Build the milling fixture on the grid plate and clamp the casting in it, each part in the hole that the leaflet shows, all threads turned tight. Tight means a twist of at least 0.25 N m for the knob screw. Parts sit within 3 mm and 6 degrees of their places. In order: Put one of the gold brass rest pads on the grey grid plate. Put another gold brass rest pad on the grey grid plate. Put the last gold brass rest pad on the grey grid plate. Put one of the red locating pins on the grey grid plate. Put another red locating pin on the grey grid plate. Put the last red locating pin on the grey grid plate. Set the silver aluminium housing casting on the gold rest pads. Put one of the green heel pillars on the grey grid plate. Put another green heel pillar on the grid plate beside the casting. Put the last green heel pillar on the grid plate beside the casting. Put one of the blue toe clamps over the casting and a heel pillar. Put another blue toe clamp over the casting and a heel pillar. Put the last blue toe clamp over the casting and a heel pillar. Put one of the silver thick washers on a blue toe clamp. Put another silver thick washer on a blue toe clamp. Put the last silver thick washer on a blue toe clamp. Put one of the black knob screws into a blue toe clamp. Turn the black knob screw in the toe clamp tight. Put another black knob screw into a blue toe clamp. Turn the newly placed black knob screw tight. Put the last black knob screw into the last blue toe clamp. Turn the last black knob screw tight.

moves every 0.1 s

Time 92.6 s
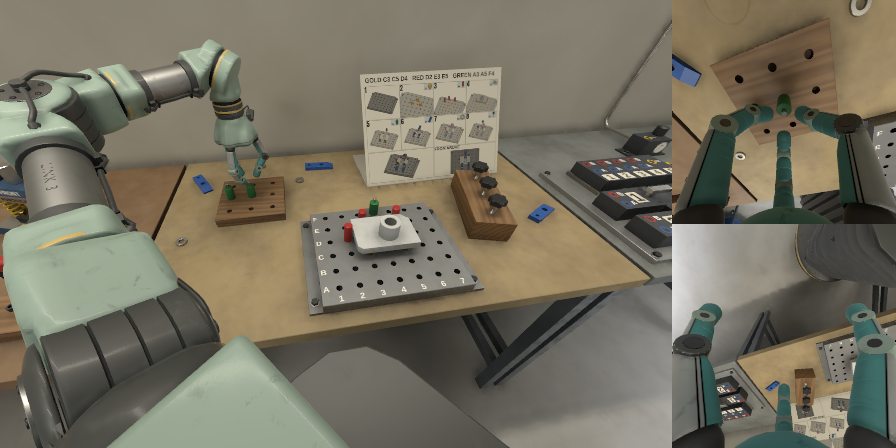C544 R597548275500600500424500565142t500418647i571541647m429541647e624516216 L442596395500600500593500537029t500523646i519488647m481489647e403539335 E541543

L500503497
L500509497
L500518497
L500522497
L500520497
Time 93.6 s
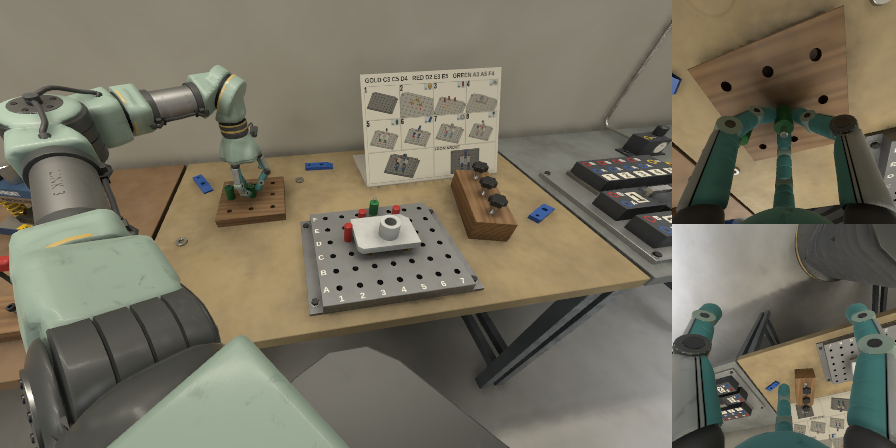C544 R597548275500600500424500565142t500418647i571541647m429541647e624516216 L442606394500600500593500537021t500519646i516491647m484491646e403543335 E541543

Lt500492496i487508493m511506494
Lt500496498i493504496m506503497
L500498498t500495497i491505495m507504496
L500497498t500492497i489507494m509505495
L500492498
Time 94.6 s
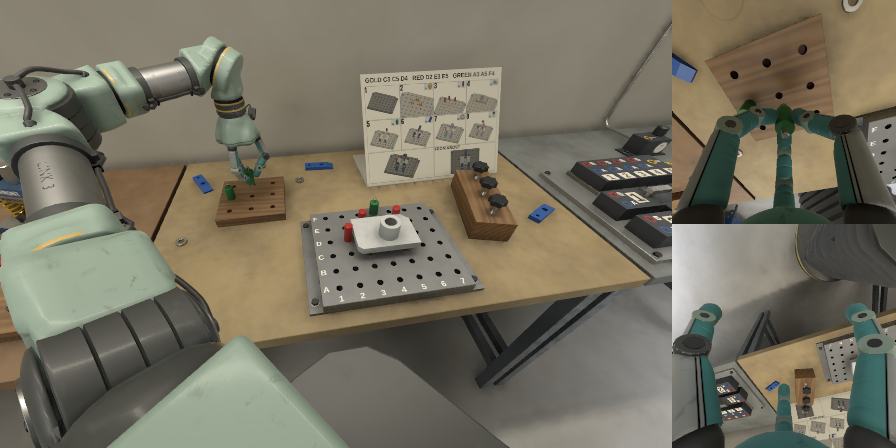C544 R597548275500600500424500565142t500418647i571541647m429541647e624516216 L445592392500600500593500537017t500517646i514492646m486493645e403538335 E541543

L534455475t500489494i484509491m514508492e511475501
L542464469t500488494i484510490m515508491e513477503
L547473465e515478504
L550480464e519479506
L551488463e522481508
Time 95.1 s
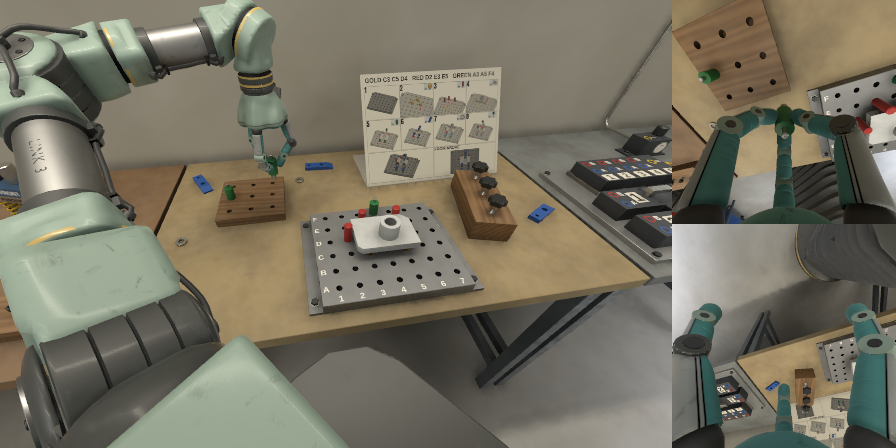C544 R597548275500600500424500565142t500418647i571541647m429541647e624515216 L465578379500600500593500537016t500517645i514492646m486493645e409527335 E541543

L552492463e525482509
L553495463e528483511
L553497463e532484512
L553499463
L553501462
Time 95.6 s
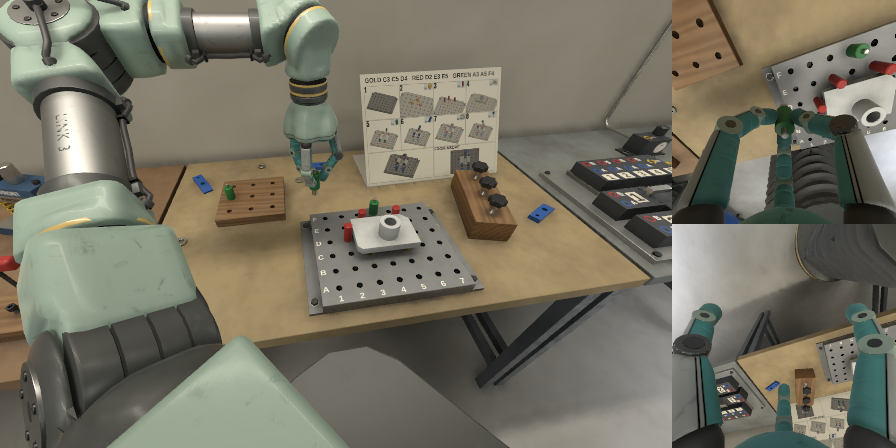C544 R597548275500600500424500565142t500418647i571541647m429541647e624516216 L487577364499600500593501537016t500517645i514492646m486493645e421519340 E541543

L553502462
L553503463e547487511
L553504463e550489511
L553506463e553492510
L553508463e556493508
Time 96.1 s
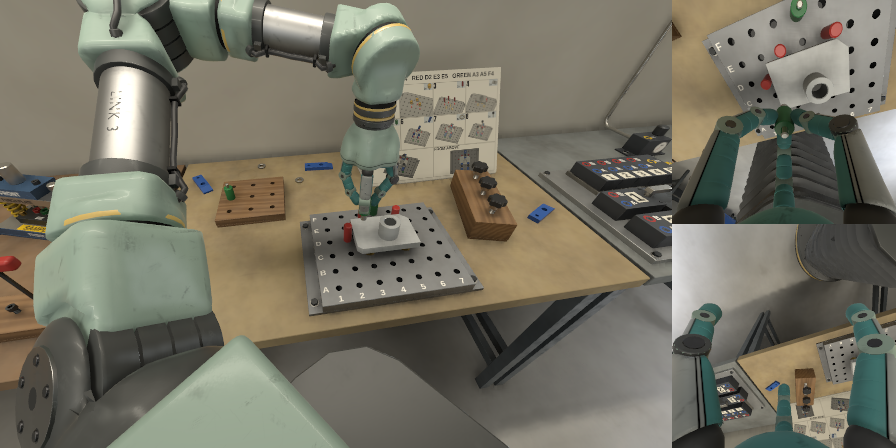C544 R597548275500600500424500565142t500418647i571541647m429541647e624516216 L514580346499600500593501537016t500517645i514492646m487493644e442512345 E541543

L552512464e558497506
L551517465
L548522467
L540530472e552517506
L530536479e541538514
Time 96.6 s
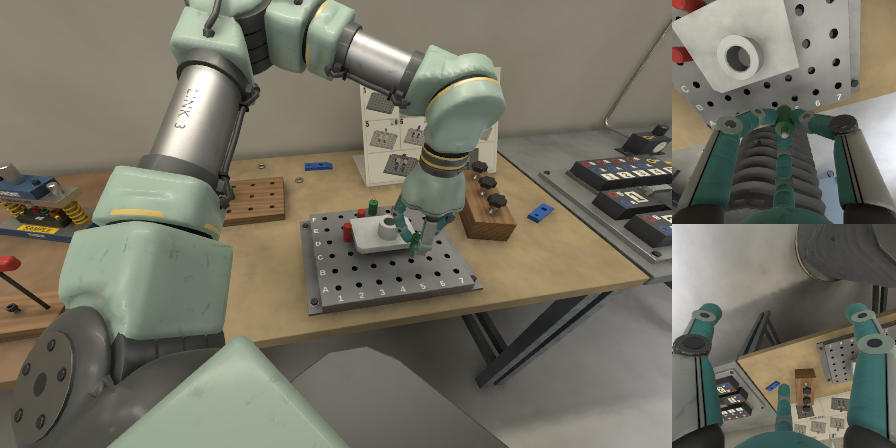C544 R597548275499600500424499565142t500418647i571541647m429541647e623516216 L536591331499600500593501537016t500517645i514492646m487493644e468512347 E541543

L517533488i485511490m514508492e525543516
L507524495e512532512
L501511499
L499503499
hold
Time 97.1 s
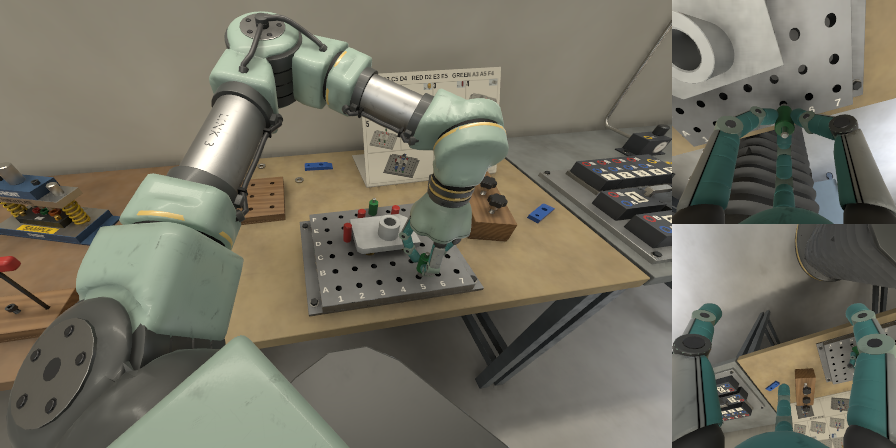C544 R597548275500600500424499565142t500418647i571541647m429541647e624516216 L540600329500600500593500537016t500517645i514492646m487493644e475524351 E541543

L499499499
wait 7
L499499500
hold
hold
hold
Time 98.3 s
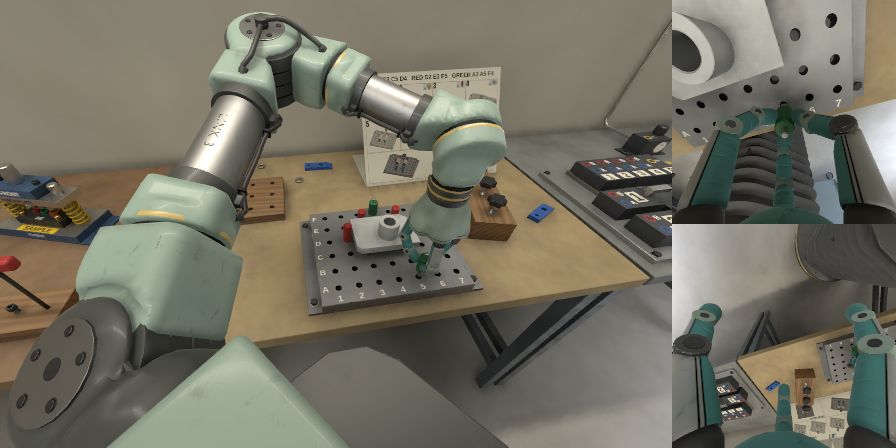C544 R597548275499600500424499565142t500418647i571541647m429541647e623516216 L539600329500600500593500537016t500517645i514492646m487493644e475524352 E541543

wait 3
L499499499
L498500499501500499500
L498501499e500498499
L498503499i485512491
L499504499
L499505499
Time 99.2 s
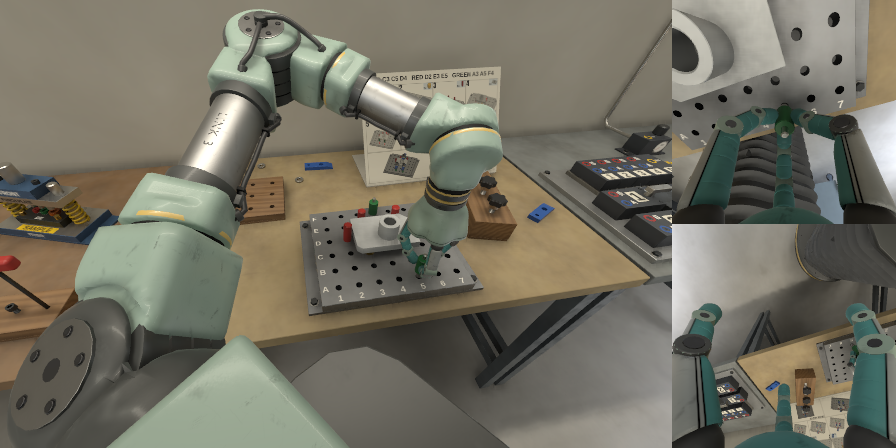C544 R597548275499600500424499565142t500418647i571541647m429541647e623515216 L539601329501600501593499537016t500517645i514492646m487493644e474524351 E541543

L499505499
L499505499
L499505499
L499505499i484511490m512509493
L499505499t500489494i486510491m511508493
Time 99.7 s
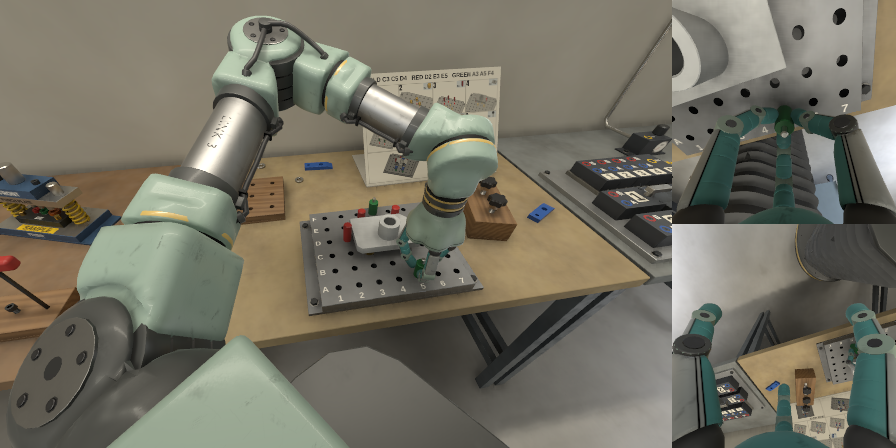C544 R597548275499600500424499565142t500418647i571541647m429541647e623515216 L539604329501600501593499537016t500517645i515493646m487493644e475525352 E541543

L500503499t500495498i493505497m505503498
Lt500501500i501500500m500499500
Lt500501500i502499500m499499500
L499499500t500502500i502499500m498499500
hold
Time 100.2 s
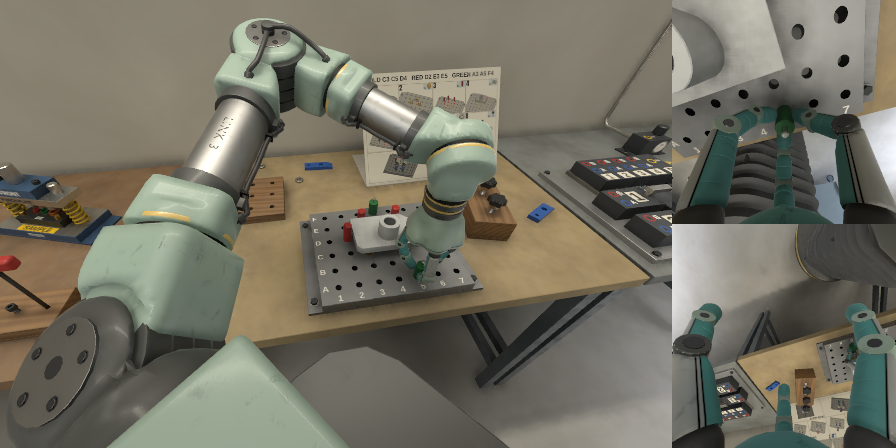C544 R597548275499600500424499565142t500418647i571541647m429541647e623515216 L539605329501600501593499537021t500520646i517491646m485492645e475526352 E541543

hold
hold
L499492499t500499500
L498484499
L495469502e490487497
L488459506
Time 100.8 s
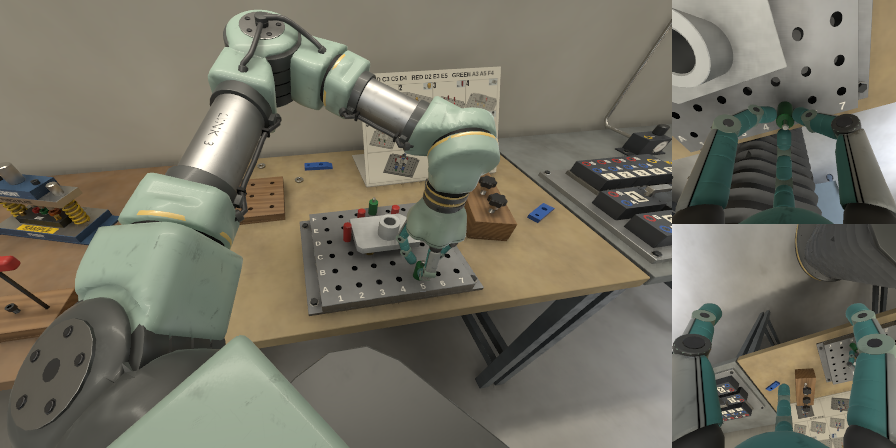C544 R597548275499600500424499565142t500418647i571541647m429541647e623515216 L538600329501600501593499537022t500520646i517491646m485491645e474523351 E541543

L476455513i502499500m500499500
L464460519t500502500i502498500m498498501
L455469525i502498500m497498501e448491497
L450478528t500502500e445499497
L447486530t500501501m497499501e444506496
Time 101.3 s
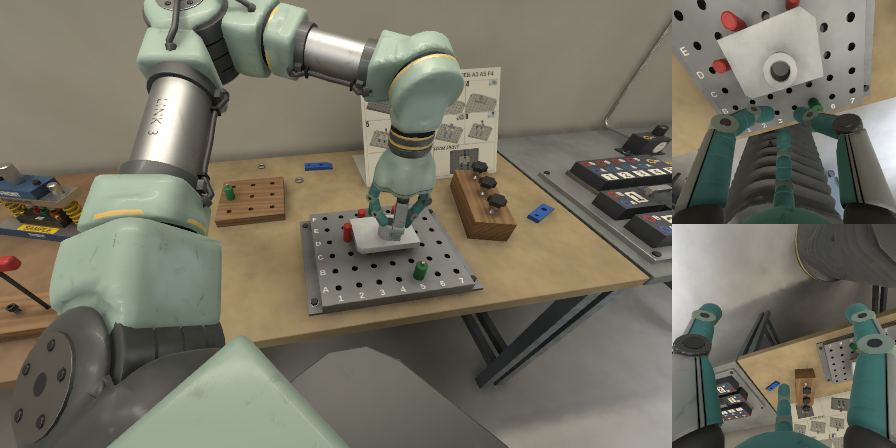C544 R597548275499600500424499565142t500418647i571541647m429541647e624516216 L525585337501600501593498537026t500521646i519490646m483490646e452517349 E541543

L446492530t500501501e445509494
L446496530500500501500e447513493
L446499530e450515491
L446502530e453518490
L446503530e456519488
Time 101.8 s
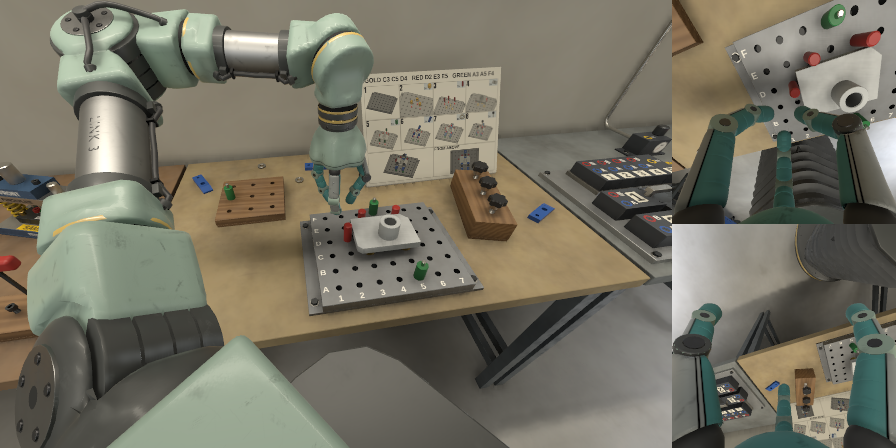C544 R597548275499600500424499565142t500418647i571541647m429541647e624516216 L497583353501600500593499537028t500522647i519489646m481489646e426523345 E541543

L447505530i500499500e459522488
L447506530e464524488
L447507530e468525488
L447506529e470525487
L447507529e474526488
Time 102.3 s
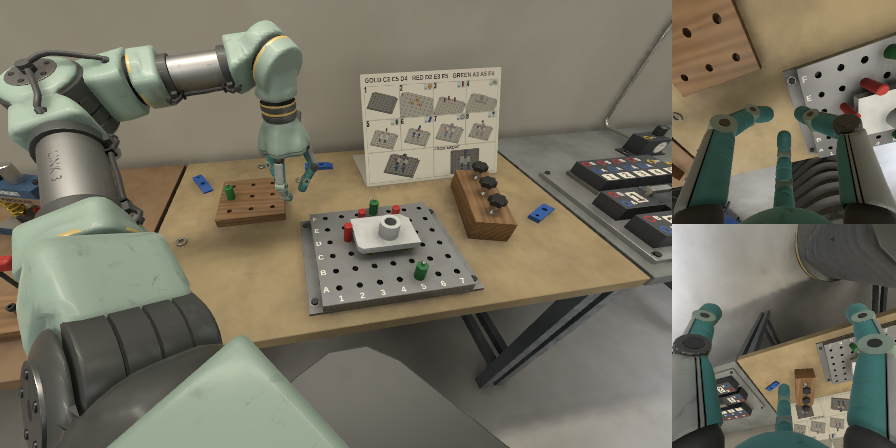C544 R597548275499600500424499565142t500418647i571541647m429541647e624516216 L472586367501600500593499537028t500522647i519489646m481489646e408535338 E541543

L447506530e478525489
L447507530e482524490
L447506530e486523492
L446506530500500502500
L446506530
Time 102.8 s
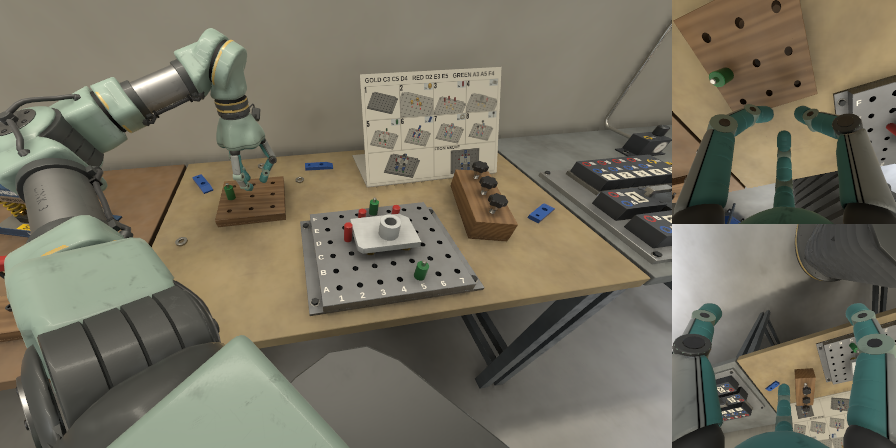C544 R597548275499600500424500565142t500418647i571541647m429541647e624515216 L450590380502600500593499537028t500522647i519489646m481489646e399548333 E541543

L449508528
L454509525
L466509518
L478508511
L490504504
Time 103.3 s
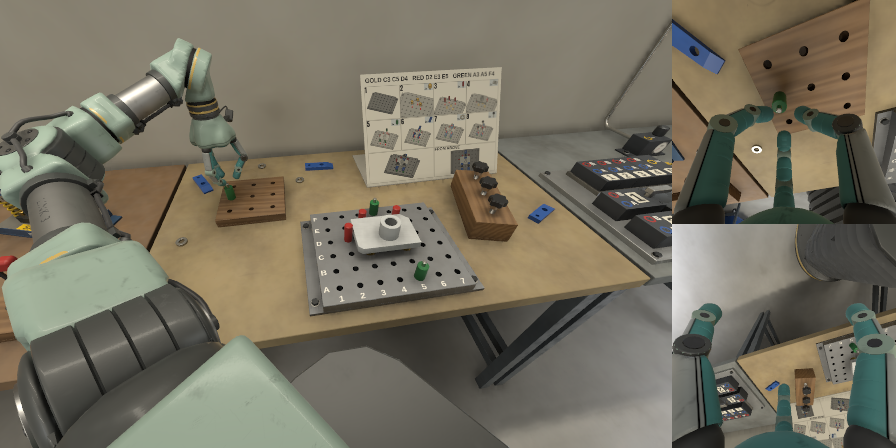C544 R597548275500600500424500565142t500418647i571541647m429541647e624516216 L429595392500600499593500537029t500522647i519489646m481489646e397553331 E541543

hold
hold
hold
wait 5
L500498496
hold
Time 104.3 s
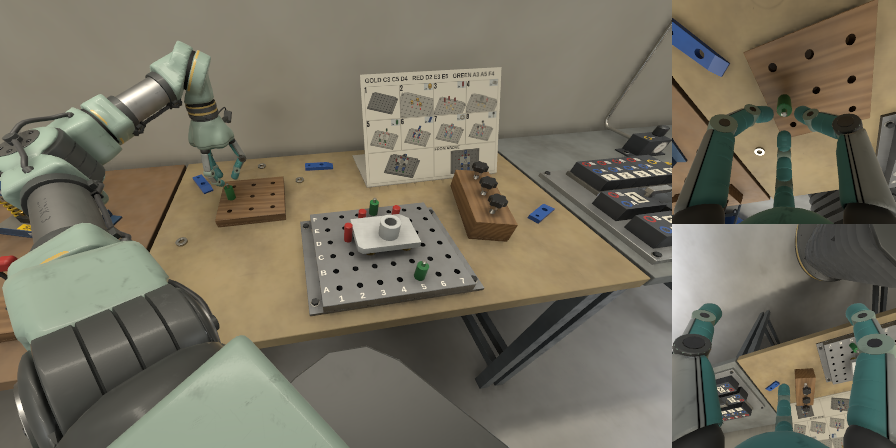C544 R597548275500600500424500565142t500418647i571541647m429541647e624516216 L428596393500600500593500537029t500522647i519489646m481489646e397553331 E541543

hold
hold
L500503497
L500509497
L500518496
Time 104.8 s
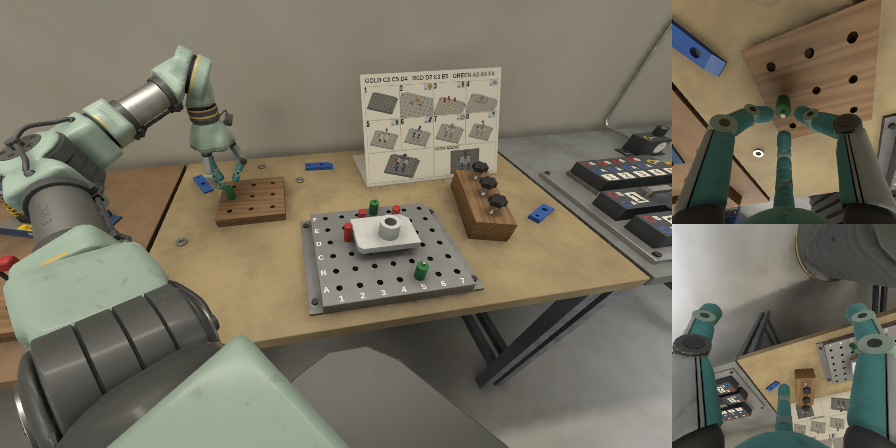C544 R597548275500600500424500565142t500418647i571541647m429541647e624516216 L429598392500600500593500537029t500522647i519489646m481489646e397555331 E541543

L499522497
L499520498
L499513498t500496500i497502500m503502500
L500506498t500495500m504502500
L500502497t500495500i496502500m504502500
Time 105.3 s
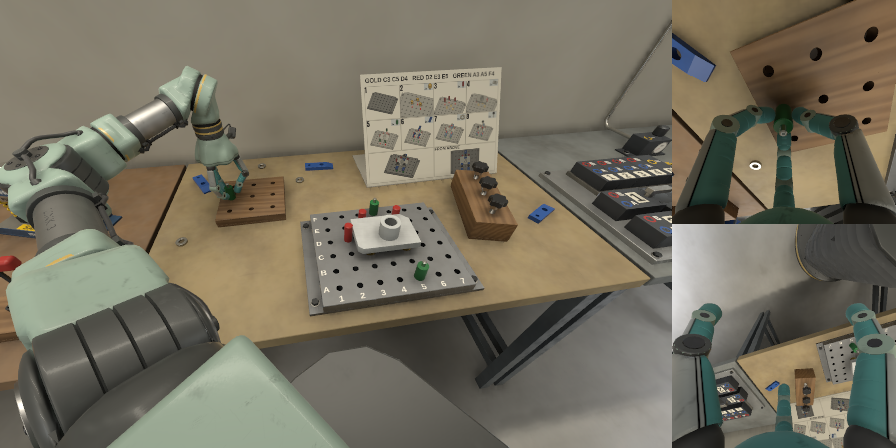C544 R597548275500600500424500565142t500418647i571541647m429541647e624516216 L429606392500600500593500537023t500519647i517490646m483491646e396559330 E541543

Lt500498499i499501499m502501499
Lt500495498i493504497m506503497
Lt500494497i492505496m507504496
hold
Lt500493497i491506496m507504497
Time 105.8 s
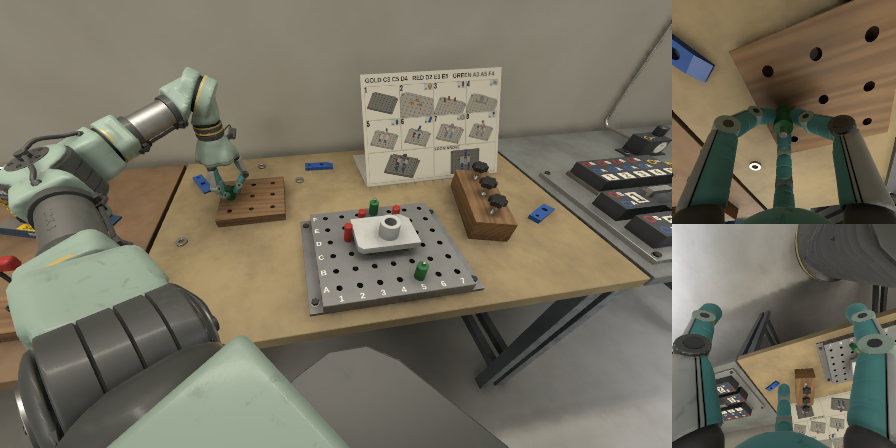C544 R597548275500600500424500565142t500418647i571541647m429541647e624516216 L429606392500600500593500537018t500517646i516490646m486492645e396559330 E541543

L499497498t500491496i488507494m510505495
L499492498
L500485498m509505495
L501473497t500492496i489507494
L504463494
